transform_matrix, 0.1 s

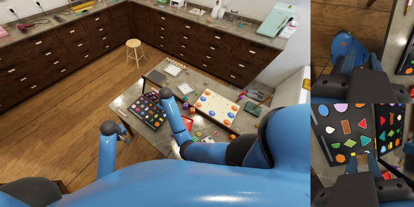R 484 -135 102, 9 1 -100, 66 -75 5, 29. L 347 161 94, 11 -2 -99, 57 -82 9, 37. Base. Camera 98 -13 825, 53 -10 -84, -18 -98 0
right matrix: 0.746 0.659 0.094 0.484 0.661 -0.750 0.012 -0.135 0.079 0.053 -0.995 0.102; gripper: 0.029
left matrix: 0.814 0.570 0.114 0.347 0.575 -0.817 -0.025 0.161 0.079 0.086 -0.993 0.094; gripper: 0.037
base: 0.000 0.000 0.000

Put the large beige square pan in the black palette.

right matrix: 0.755 0.654 0.035 0.523 0.655 -0.756 0.003 -0.081 0.029 0.021 -0.999 0.090; gripper: 0.026
left matrix: 0.814 0.569 0.114 0.347 0.575 -0.817 -0.026 0.161 0.078 0.086 -0.993 0.094
